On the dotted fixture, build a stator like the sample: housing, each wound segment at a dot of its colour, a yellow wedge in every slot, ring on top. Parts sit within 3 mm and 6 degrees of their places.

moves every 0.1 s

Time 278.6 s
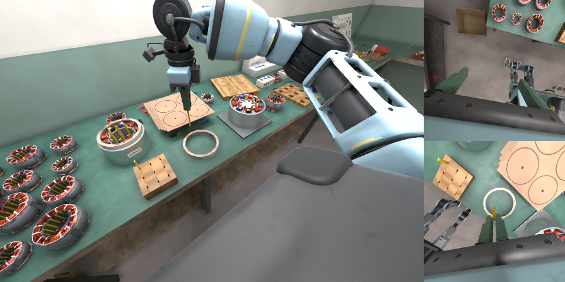C547 R485566347500600500508500600008e560527339 L392512198500600500580500560110e415493133 E464548

R543501544500520500500
R542499545500521500500
R543501545500521499500
R542501544500521499500
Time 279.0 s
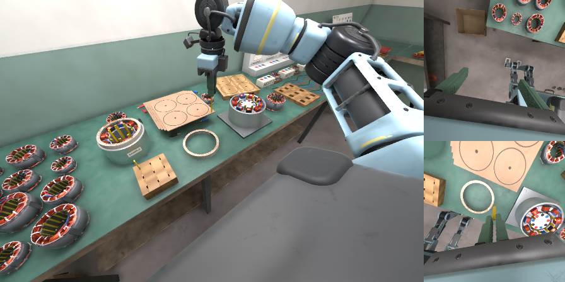C547 R504566367500600499538501592008e573529338 L392512198500600500580500560110e415493133 E464548

R542500544501521500500
R542500544501521500500
R542500544501520499500e507497498
R540500542500519499500
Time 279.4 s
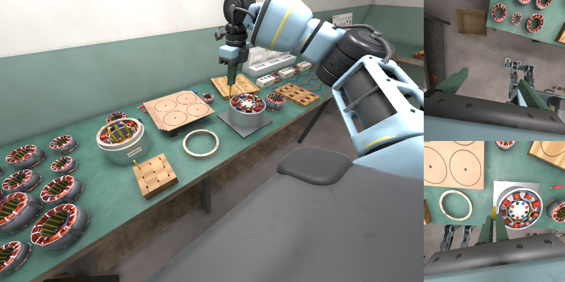C547 R523566386500600500566500576008e579529337 L392512198500600500580500560110e415492133 E464548

R535500536501517500500
R527502528501513500500
R519506520501509500500
R511508513501506500500
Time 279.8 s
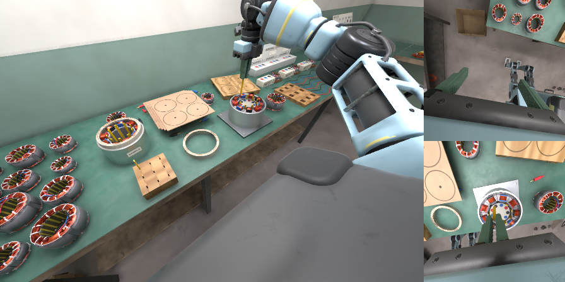C547 R535567399500600500580500560008e578529337 L392511198500600500580500560110e415492133 E464548

R505512507
R501513502500501499500
R500511500
R500506500
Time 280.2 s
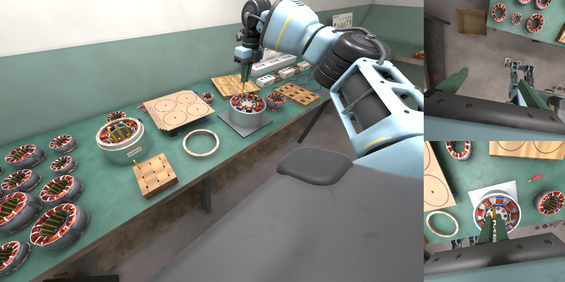C547 R537572401500600500582500558008e578531338 L392511198500600500580500560110e415492133 E464548

hold
hold
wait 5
R500501500
R499504500
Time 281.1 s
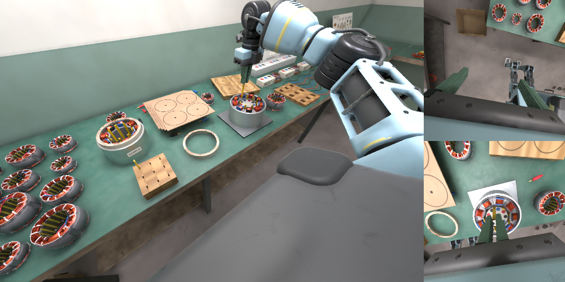C547 R537573401500600500582500558008e578532338 L392511198500600500580500560110e415492133 E464548

R499505500
R500504500
R501503500500500501500
R501504499
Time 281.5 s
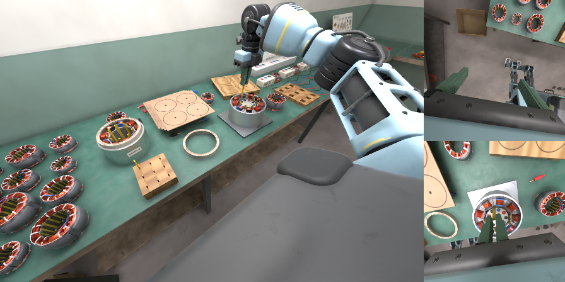C547 R537574401500600500582500558008e579532338 L392511198500600500580500560110e415492133 E464548

R501505499
R500505500
R500504500
hold
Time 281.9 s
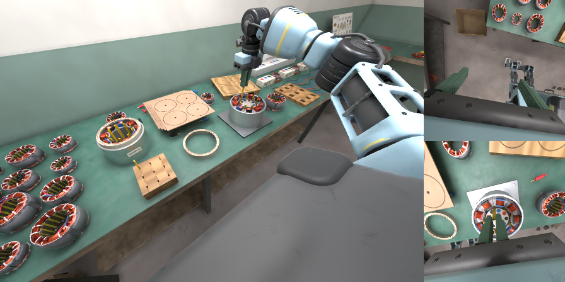C547 R537576401500600500582500558008e580533338 L392511198500600500580500560110e415492133 E464548

R500501500
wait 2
R499507500
R500515500
R500520500
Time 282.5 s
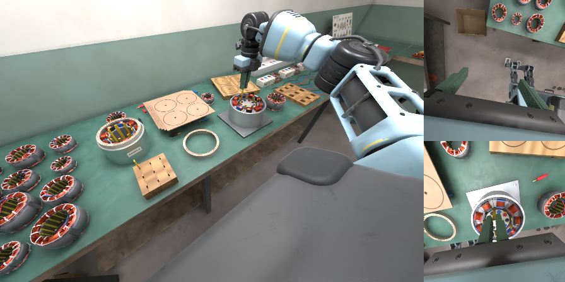C547 R537580401500600500582500558008e580535338 L392511198500600500580500560110e415492133 E464548

R500521500
R500517500
R501513500
R500509500
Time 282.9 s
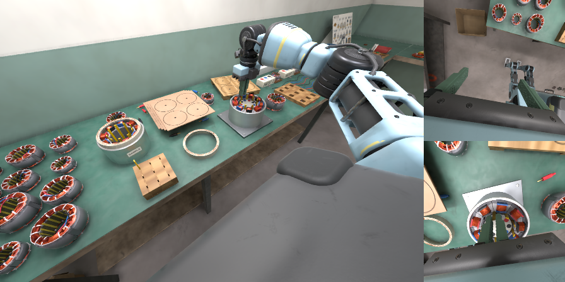C547 R537587401500600500582500558008e581538338 L392511198500600500580500560110e415492133 E464548

R500507500500500500509
R500504500
hold
hold
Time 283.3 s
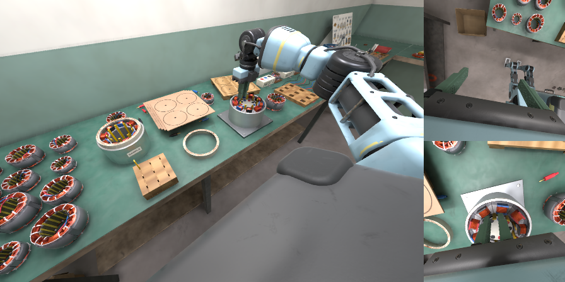C547 R537589401500600500582500558017e581539338 L392511198500600500580500560110e415492133 E464548

hold
hold
R500491500
R499482499500499500506
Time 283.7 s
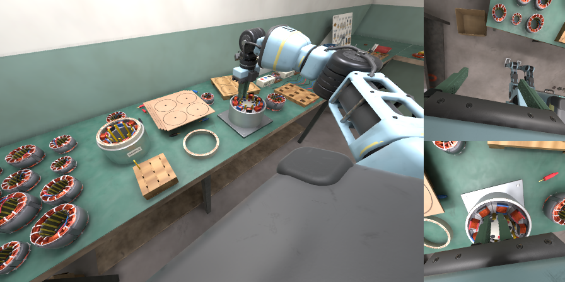C547 R537588401500600500582500558017e581538338 L392511198500600500580500560110e415492133 E464548

R492475493500496500500
R482474484499492500500
R469483473500486500500e498490501
R459495464500481500500e498494500
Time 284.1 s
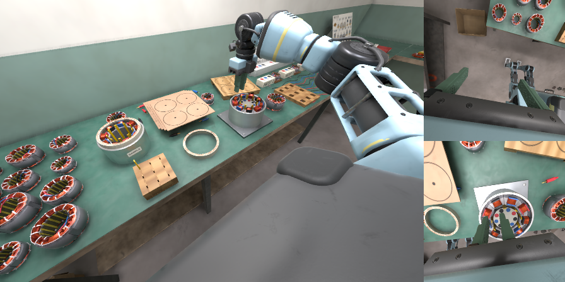C547 R529579394500600500574500568023e581534338 L392512198500600500580501560110e415492133 E464548

R455502460500479500500
R454504459499479500500
R454503459499479500500
R454502459500479500500
